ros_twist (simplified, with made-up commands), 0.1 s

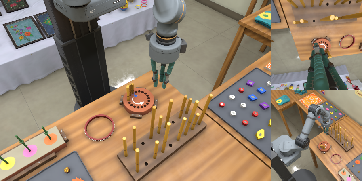R 543 0 183, 0 0 -100, 53 -85 0, 24. Base. Camera 879 -428 752, -49 44 -75, 67 74 -1

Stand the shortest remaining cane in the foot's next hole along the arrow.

twist: {linear: {x: 0.186, y: 0.119, z: 0.043}, angular: {x: 0.02, y: 0.02, z: -0.49}}
gripper: {position: 0.024}
cmd_vel: {linear: {x: 0.000, y: 0.000}, angular: {z: 0.00}}
